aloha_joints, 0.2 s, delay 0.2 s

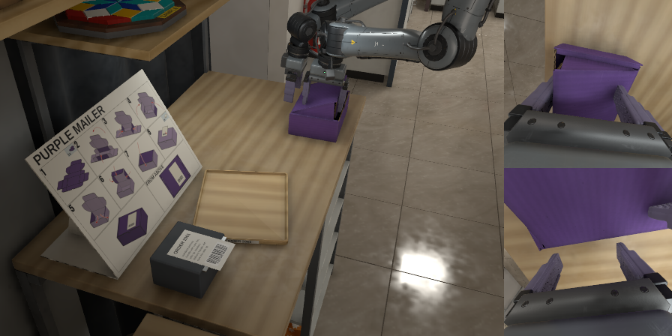R joints 18 -3 -32 58 -14 -71 46, 475 -35 76, 7 0 -100, 2 100 0, 94. L joints 4 8 -35 83 -35 -78 -22, 366 56 97, 6 0 -100, 100 -2 6, 94. Torso joints 760. Base. Camera 214 1343 771, 22 -78 -58, -96 -28 1
[0.074, 0.136, -0.603, 1.455, -0.617, -1.354, -0.376, 1.00, 0.315, -0.053, -0.550, 1.006, -0.244, -1.233, 0.796, 1.00, 0.760, 0.000, 0.000, 0.000]

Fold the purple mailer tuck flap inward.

[0.082, 0.077, -0.543, 1.348, -0.660, -1.366, -0.404, 1.00, 0.305, -0.047, -0.548, 1.023, -0.248, -1.242, 0.797, 1.00, 0.758, 0.000, 0.000, 0.000]
